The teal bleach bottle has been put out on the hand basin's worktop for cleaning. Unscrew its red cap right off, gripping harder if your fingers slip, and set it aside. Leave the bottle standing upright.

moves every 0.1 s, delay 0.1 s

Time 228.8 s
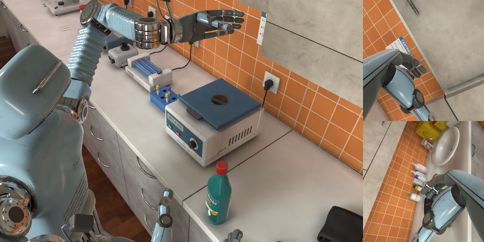C541 R508619319540500592585538463108t516523626i525655627m507655627r489656622l472656603e434671264 L535592456592494462461482409108t516477626i525345627m507345627r489344622l472344603e432605492

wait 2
L500502502499500500500
L501504504496500501500
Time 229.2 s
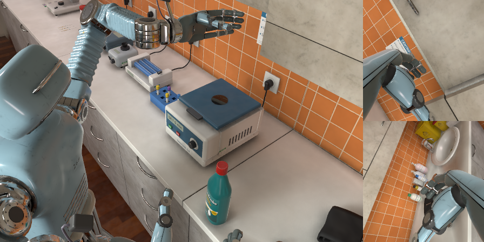C541 R508619319540500592585538463108t516523626i525655627m507655627r489656622l472656603e434671264 L535592456592494462461482410108t516477626i525345627m507345627r489344622l472344603e432605492

L501507506494499502500
L501510508492499502500e497501502
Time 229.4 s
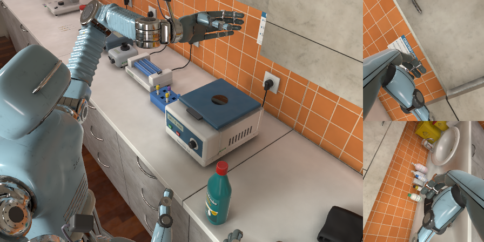C541 R508619320540500592585538463108t516523626i525655627m507655627r489656622l472656603e434671264 L536593458593493463462477410108t516477626i525345627m507345627r489344622l472344603e432606492

L502514511489499503500e495502503
L502517512486499503500e496504504
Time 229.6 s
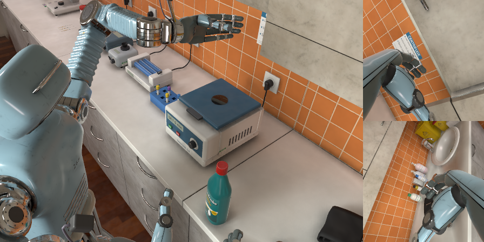C541 R508619319540500592585538463108t516523626i525655627m507655627r489656622l472656603e434671264 L536596460593492464463469412108t516477626i525345627m507345627r489344622l472344603e431606493

L502521513484498504500e497506505
L503524514482497504500e497506505
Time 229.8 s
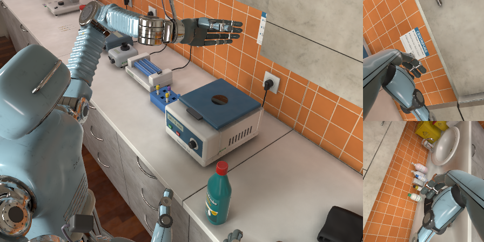C541 R508619320540500592585538463108t516523626i525655627m507655627r489656622l472656603e434671264 L537601463594490466465458416108t516477626i525345627m507345627r489344622l472344603e430608494

L503527513479497505500e497507505
L502529512477497505500e497508506
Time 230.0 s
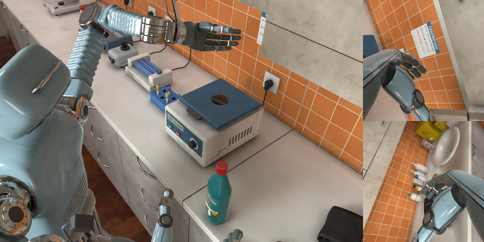C541 R508619319540500592585538463108t516523626i525655627m507655627r489656622l472656603e434671264 L537607466595488470468444423108t516477626i525345627m507345627r489344622l472344603e430610495

L502532510475496506500e498509506
L502535506472496507500e500510505
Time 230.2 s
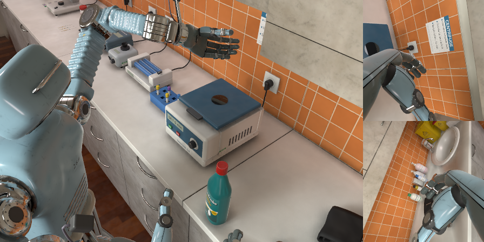C541 R508619320540500592585538463108t516523626i525655627m507655627r489656622l472656603e434671264 L538614468596486475473429435108t516477626i525345627m507345627r489344622l472344603e429612497

L502538502470495508500e501510505
L501538498469495508500e502511506
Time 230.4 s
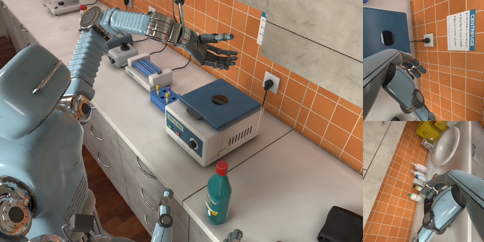C541 R508619320540500592585538463108t516523626i525655627m507655627r489656622l472656603e434671264 L539622469597487481479415452108t516477626i525345627m507345627r489344622l472344603e430614498

L500539493468494509500e504511505
L500538486467493510500e505511504
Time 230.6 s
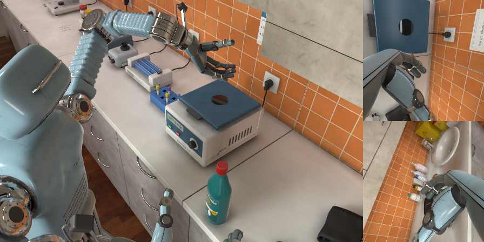C541 R508619320540500592585538463108t516523626i525655627m507655627r489656622l472656603e434671264 L539630468599489489486404474108t516477626i525345627m507345627r489344622l472344603e430617499

L500539482466493512500e507513504
L499536476465493513500e510512503
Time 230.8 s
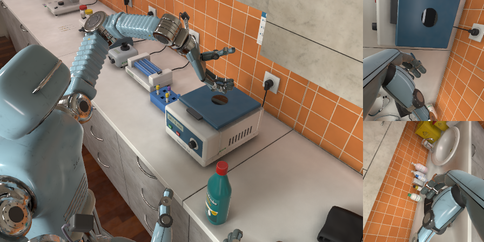C541 R508619319540500592585538463108t516523626i525655627m507655627r489656622l472656603e434671264 L539639465600495497495400499108t516477626i525345627m507345627r489344622l472344603e432619500

L498532470465492514500e511510502
L497528465466491515500e514508500
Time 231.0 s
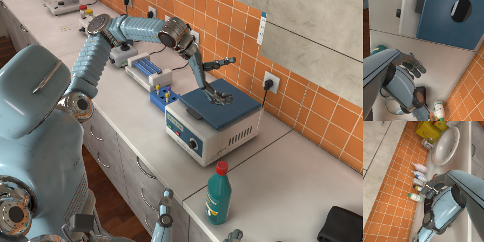C541 R508619320540500592585538463108t516523626i525655627m507655627r489656622l472656603e434671264 L539647458600505503504404526108t516477626i525345627m507345627r489344622l472344603e435621500

L496524462467491517500e515507499
L495520460469491519500e517504497
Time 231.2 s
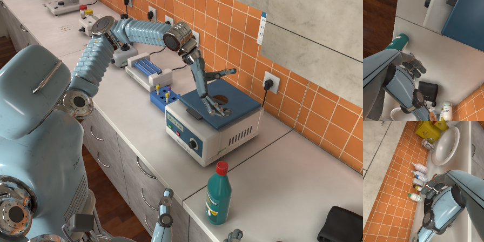C541 R508619319540500592585538463108t516523626i525655627m507655627r489656622l472656603e434671264 L538653450598519507513414550108t516477626i525345627m507345627r489344622l472344603e438623500

L495515459470491520500e517502496
L494510459472490521500e516499495
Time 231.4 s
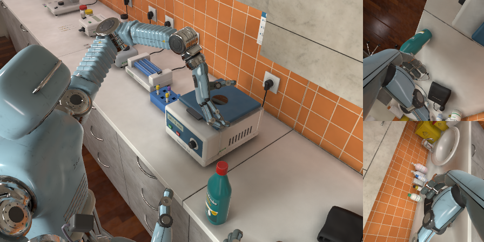C541 R508619320540500592585538463108t516523626i525655627m507655627r489656622l472656603e434671264 L537658441593535508520431569108t516477626i525345627m507345627r489344622l472344603e442623499

L493507461474489522500e516497494
L493503462476489522500e515495493
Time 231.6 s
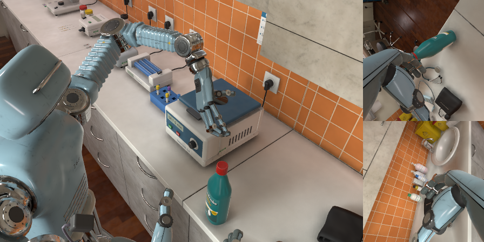C541 R508619320540500592585538463108t516523626i525655627m507655627r489656622l472656603e434671264 L535660433585552507523450583108t516477626i525345627m507345627r489344622l472344603e445623498

L494500465478488522500e514493492
L494497468480488522500e513491491
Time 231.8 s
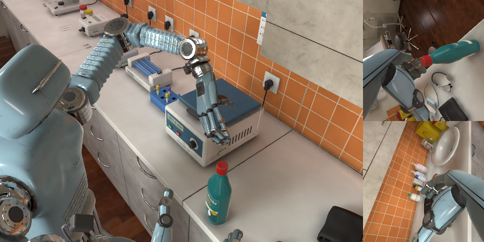C541 R508619320540500592585538463108t516523626i525655627m507655627r489656622l472656603e434671264 L533661425575566505522469593108t516477626i525345627m507345627r489344622l472344603e448621496

L495495471482488522500e511489491
L497493476484487521500e509488491
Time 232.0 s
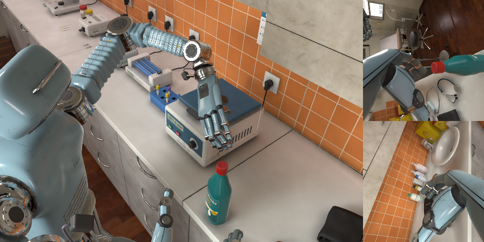C541 R508619320540500592585538463108t516523626i525655627m507655627r489656622l472656603e434671264 L531660418562578501516486598108t516477626i525345627m507345627r489344622l472344603e451619494

L498492479486487520500e507487491
L499492483487487519500e506487491
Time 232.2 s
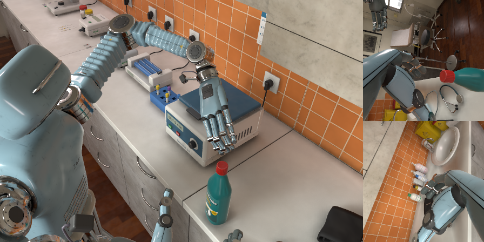C541 R508619320540500592585538463108t516523626i525655627m507655627r489656622l472656603e434671264 L530659413549587498507498600108t516477626i525345627m507345627r489344622l472344603e453616492

L501491486488487518500e504487492
L502490489490488516500e503486492
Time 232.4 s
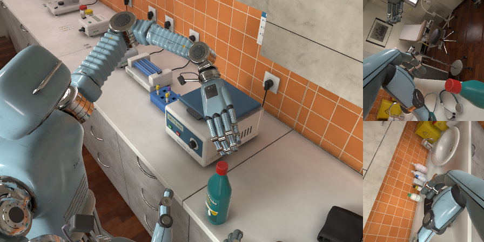C541 R508619319540500592585538463108t516523626i525655627m507655627r489656622l472656603e434671264 L530658410537593494497508600108t516477626i525345627m507345627r489344622l472344603e454613490

L503490492491488514500e501487493
L504490494492488513500e500488494
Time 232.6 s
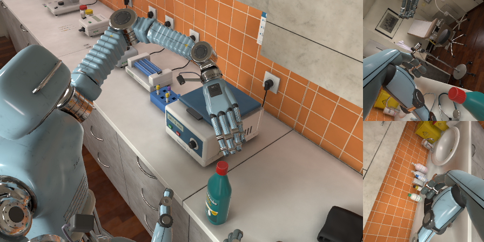C541 R508619320540500592585538463108t516523626i525655627m507655627r489656622l472656603e434671264 L530655408527596490486514598108t516477626i525345627m507345627r489344622l472344603e454610489

L504491497493489512500e499489494
L504491498494490510500e499490495
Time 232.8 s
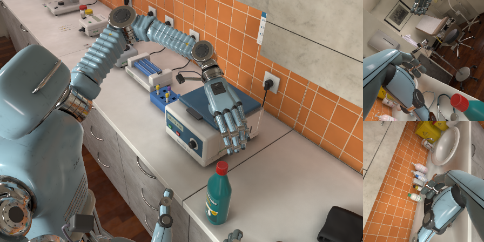C541 R508619320540500592585538463108t516523626i525655627m507655627r489656622l472656603e434671264 L531654407519597487476517596108t516477626i525345627m507345627r489344622l472344603e454608487

L504492499495492508500e498491496
L504493500496493507500e499492496
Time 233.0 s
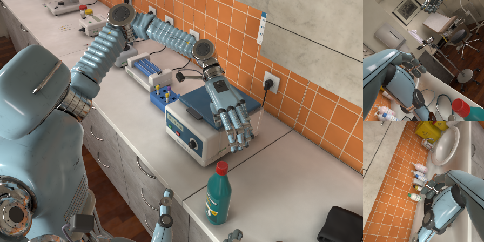C541 R508619320540500592585538463108t516523626i525655627m507655627r489656622l472656603e434671264 L532652406513598484469519593108t516477626i525345627m507345627r489344622l472344603e453606486

L503495500497494505500e498494497
L502496500498496503500e498496498
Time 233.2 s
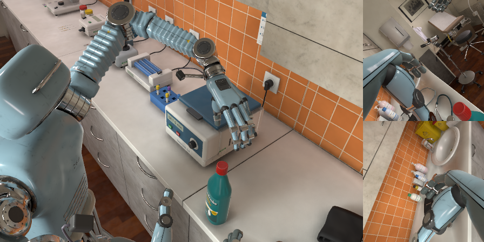C541 R508619320540500592585538463108t516523626i525655627m507655627r489656622l472656603e434671264 L532651406510598482463520591108t516477626i525345627m507345627r489344622l472344603e453604486

L501497500499498502500e499498499
L500498501499499501500e500499500
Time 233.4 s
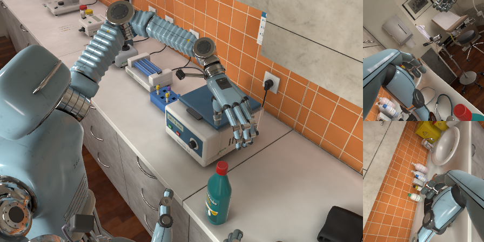C541 R508619319540500592585538463108t516523626i525655627m507655627r489656622l472656603e434671264 L533650406509598481461521590108t516477626i525345627m507345627r489344622l472344603e453604485

hold
hold
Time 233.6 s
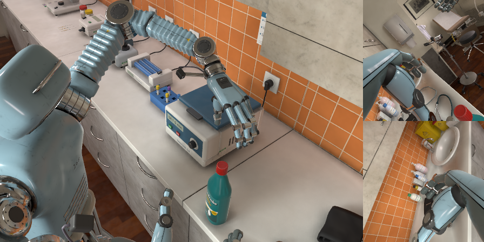C541 R508619320540500592585538463108t516523626i525655627m507655627r489656622l472656603e434671264 L533650406508598481461521590108t516477626i525345627m507345627r489344622l472344603e453604486

hold
R500501501 Lt500499500i500501500m500501500r500501500l500501501
R502507505499498499500 L500502500t500492502i500512500m500512500r500512500l500507503
